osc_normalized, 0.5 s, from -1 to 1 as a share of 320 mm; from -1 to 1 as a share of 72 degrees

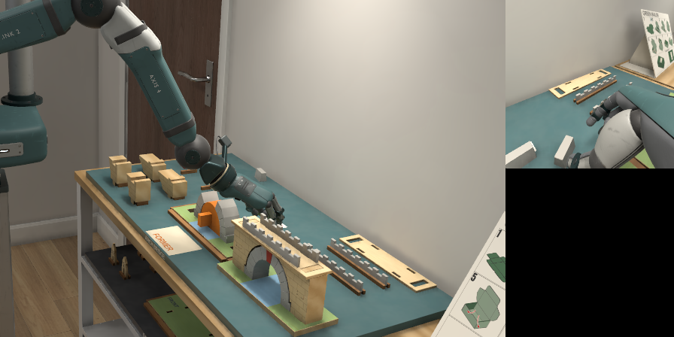R 236 660 86, -33 50 -80, 84 55 -1, 30, tips 15 15 124, 15 78 125, 6 43 74. Base. Camera 1546 25 732, -86 39 -35, 39 92 7

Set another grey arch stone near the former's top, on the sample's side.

[-0.003, 0.010, -0.023, 0.005, 0.002, 0.002, 0.37, 0.000, 0.000, 0.000, 0.000, 0.000, 0.000, 0.000, 0.000, 0.000, 0.000, 0.000, 0.000]
